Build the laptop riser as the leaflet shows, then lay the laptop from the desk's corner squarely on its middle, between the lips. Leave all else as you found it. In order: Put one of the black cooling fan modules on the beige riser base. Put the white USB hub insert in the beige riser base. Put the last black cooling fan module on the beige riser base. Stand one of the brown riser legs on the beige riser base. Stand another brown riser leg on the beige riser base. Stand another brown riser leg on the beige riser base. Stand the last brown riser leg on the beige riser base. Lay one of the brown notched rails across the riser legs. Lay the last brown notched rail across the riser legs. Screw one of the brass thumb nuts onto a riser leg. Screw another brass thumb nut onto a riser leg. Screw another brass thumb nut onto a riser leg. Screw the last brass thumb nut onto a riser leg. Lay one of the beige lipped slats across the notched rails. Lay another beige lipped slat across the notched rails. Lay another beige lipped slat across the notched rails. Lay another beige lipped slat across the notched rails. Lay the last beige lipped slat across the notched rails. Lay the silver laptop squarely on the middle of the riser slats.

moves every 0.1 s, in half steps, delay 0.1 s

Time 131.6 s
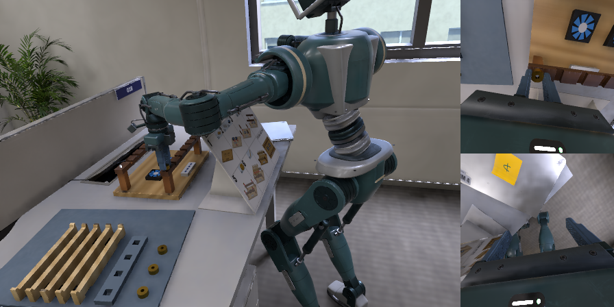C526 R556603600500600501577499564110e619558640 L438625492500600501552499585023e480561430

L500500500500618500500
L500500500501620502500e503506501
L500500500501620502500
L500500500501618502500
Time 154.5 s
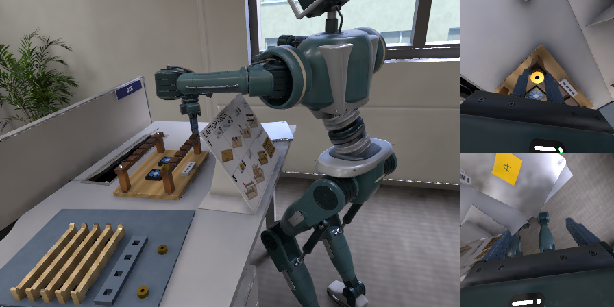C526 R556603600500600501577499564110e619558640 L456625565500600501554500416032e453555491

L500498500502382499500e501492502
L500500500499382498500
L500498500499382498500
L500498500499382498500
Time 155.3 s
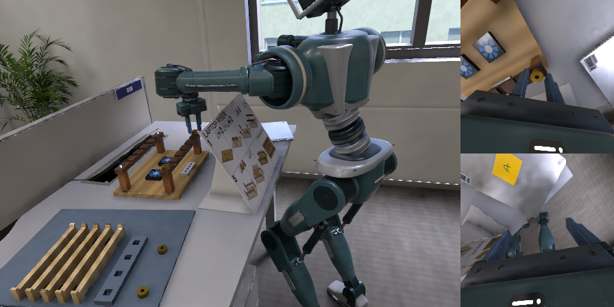C526 R556603600500600501577499564110e619558640 L456624565500600501570499571032e453554491

L500500500499382498500
L500500500500384500500
L500500500500382500500e501494497
L500500500502382499500
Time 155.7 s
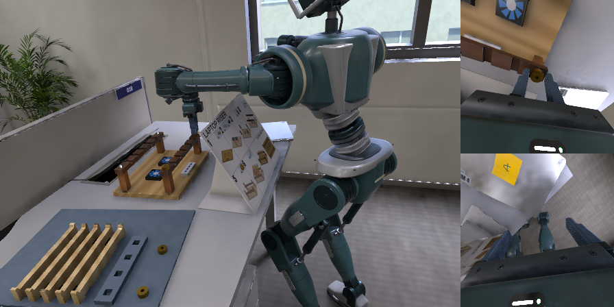C526 R557603600500600501577499564110e619558640 L456624565500600500500500600032e453554491

L500498500500382500500
L500500500500390500500
L500502500500432500500e500496500
L500500500500484500484
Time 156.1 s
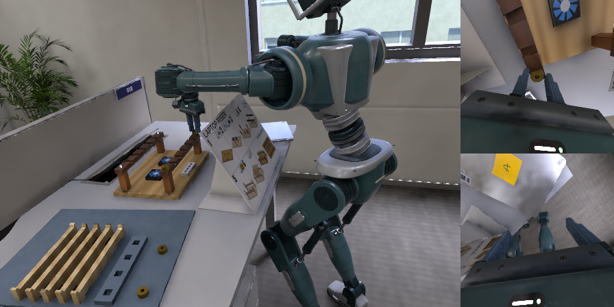C526 R556603600500600501577499564110e619558640 L456624565500600501425500566032e453553491

L500500500500546500500
L500500500500594500500
L500502500500614500500e500500500
L500502500500618500500
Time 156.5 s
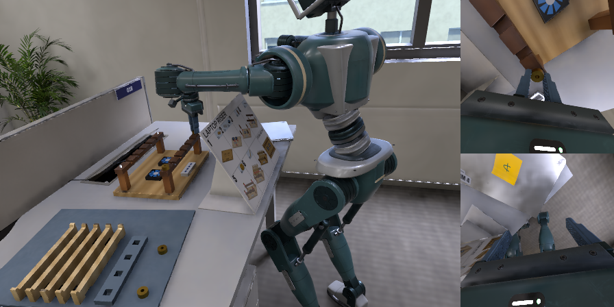C526 R556603600500600501577499564110e619558640 L456624565500600501462499592025e453554491

L500502500501620502500
L500502500501620502500e500500500
L500502500500618500500
L500502500500618500500
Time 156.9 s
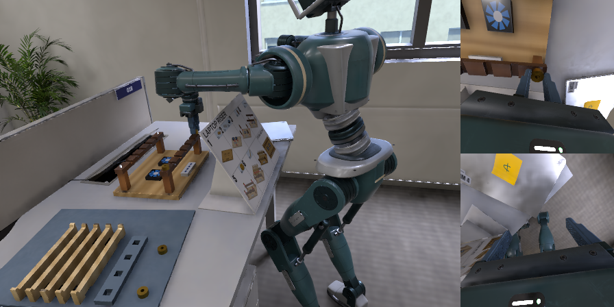C526 R557603600500600501577499564110e619558640 L456624565501600501558499582025e453554491

L500502500501618502500e500502500
L500502500501618502500
L500502500501620502500
L498502501501620502500e500500500
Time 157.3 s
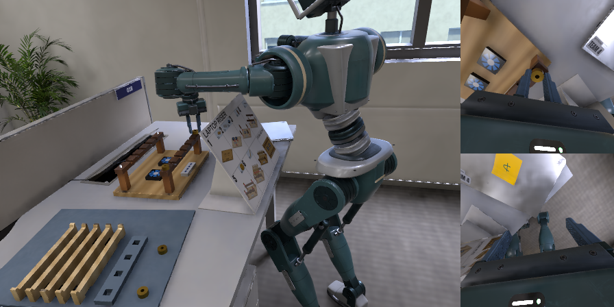C526 R557603600500600501577499564110e619558640 L456624565501600501600499505025e453555491

L498502501499618503500
L500502500499618503500
L500502500501618502500e500502500
L500502500501618502500
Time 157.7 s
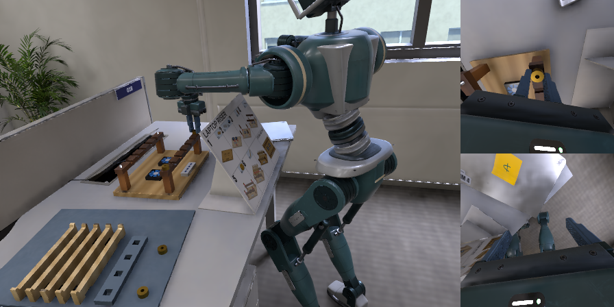C526 R557603600500600501577499564110e619558640 L456624564501600501567500425025e453555491

L501502502501618502500e500498504
L501502502501620502500
L498502501500620500500
L500502500502618499500e500502500
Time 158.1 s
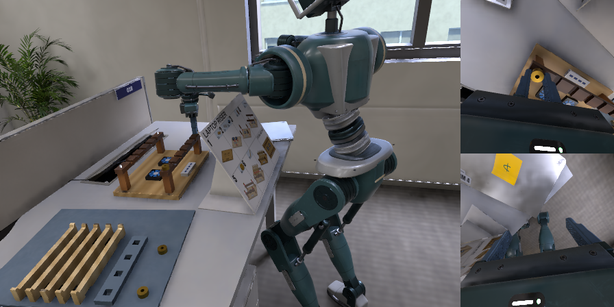C526 R557603600500600501577499564110e619558640 L456624565500600500483500401025e453555491

L500502500503618501500
L500502500503620501500
L500502500500620500500e500500500
L500502500500610500500
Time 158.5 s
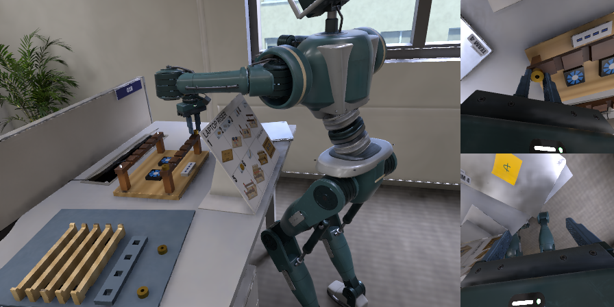C526 R556603600500600501577499564110e619558640 L456624565500600501412501452025e453555491

L500502500500568500500
L500502500500524500500
hold
hold
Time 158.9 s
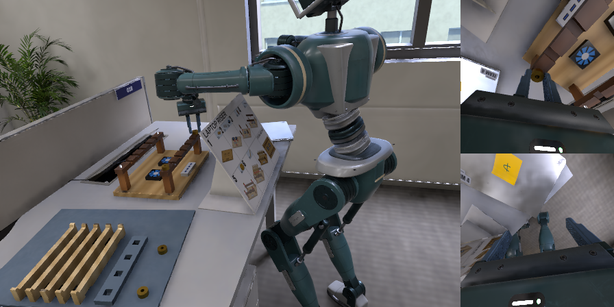C526 R557603600500600501577499564110e619558640 L456624565500600501402500481025e453555491

L500502500500450500510
L500502500500400500507e501494502
L500500500500382500500
L501496502502382499500
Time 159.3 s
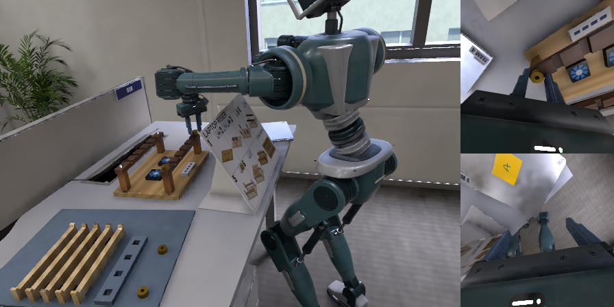C526 R557603600500600501577499564110e619559640 L456625565500600500429500429032e453555491

L500498500502382499500
L499502498499382498500e500494500
L500502500499382498500
L501500502500382500500
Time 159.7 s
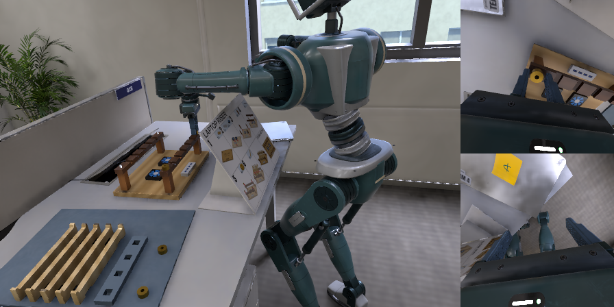C526 R556603600500600501577499564110e619558640 L456624565500600501500501400032e453555491

L500500500500380500500
L500500500499380498500e500498500
L500500500499382498500
L500498500500382500500e500496500
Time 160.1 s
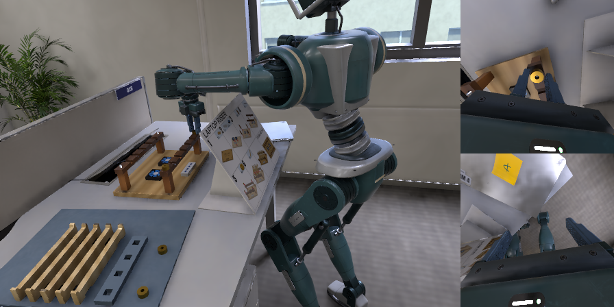C526 R556603600500600501577499564110e619558640 L456625565501600500578500438032e453555491

L500500500500382500500
L500500500502382499500e501494502
L500500500500382500500
L500498500499382498500
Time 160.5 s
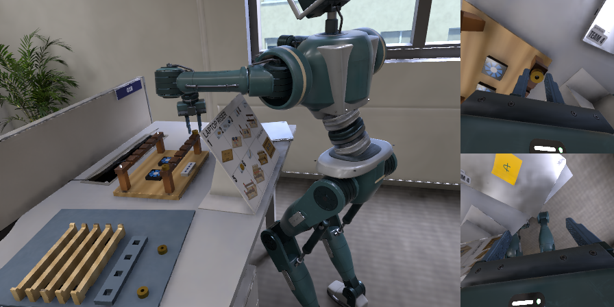C526 R557603600500600501577499564110e619559640 L456625565500600501594500533032e453554491

L500500500501382497500
L499502498500380500500e500496500
L500500500500382500500
L501500502500382500500
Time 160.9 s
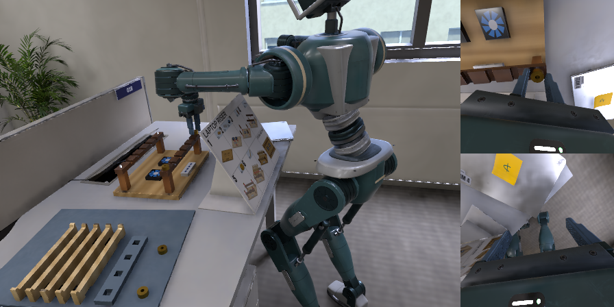C526 R556603600500600501577499564110e619558640 L456624565500600501533499594032e453554491

L500502500499380498500e500500500
L500500500501382497500
L500498500502382499500e501492497
L499500498500390500500
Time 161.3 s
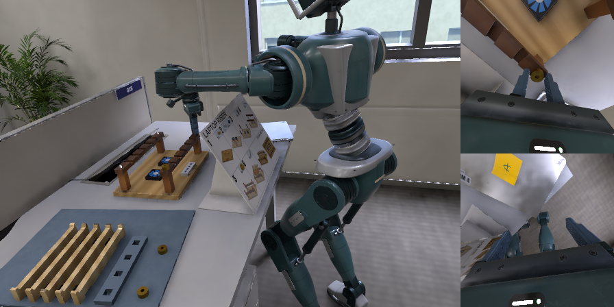C526 R557603600500600501577499564110e619558640 L456625565501600501446500584032e453553491

L500500500500432500500
L500500500500484500484
L500500500500546500500
L500500500500594500500
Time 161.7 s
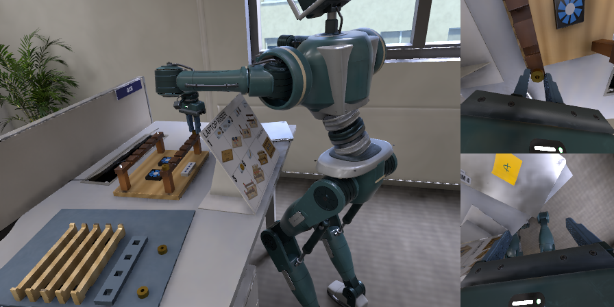C526 R557603600500600501577499564110e619558640 L456624565500600501435500576025e453554491

L500500500500614500500e500498500
L500500500501618502500
L500500500501620502500
L500500500501620502500e500500500
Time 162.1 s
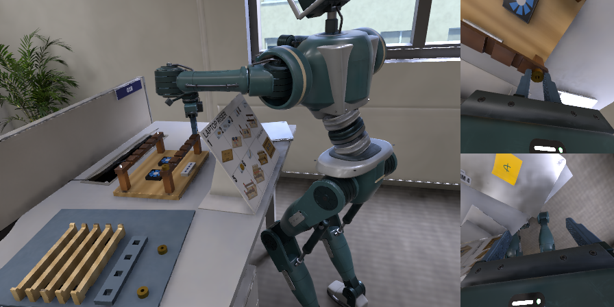C526 R556603600500600501577499564110e619558640 L456624565500600501505499600025e453554491

L498500501500618500500
L501502502500618500500
L500502500501618502500e500500500
L500500500501620502500
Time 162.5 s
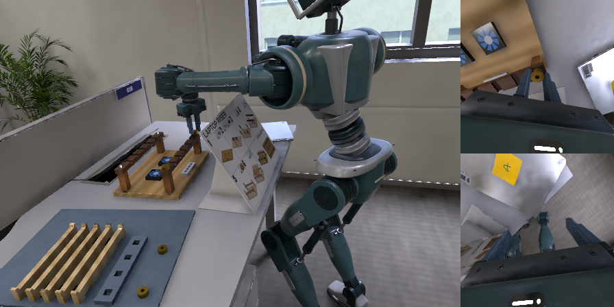C526 R556603600500600501577499564110e619558640 L456624565500600501587499549025e453554491

L500500500501620502500
L500500500500618500500
L500500500500618500500e500500500
L500500500501618502500
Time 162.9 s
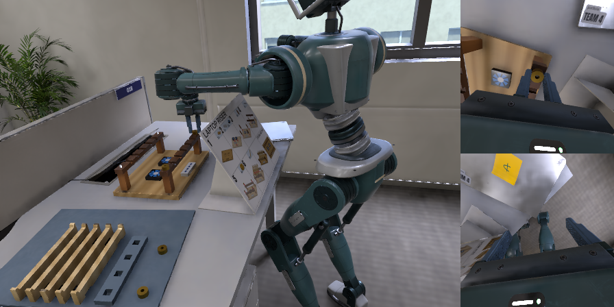C526 R556603600500600501577499564110e619558640 L456625565501600501596499472025e453555491

L500500500501618502500e500496504
L500502500501618502500
L500502500501620502500
L500500500501620502500
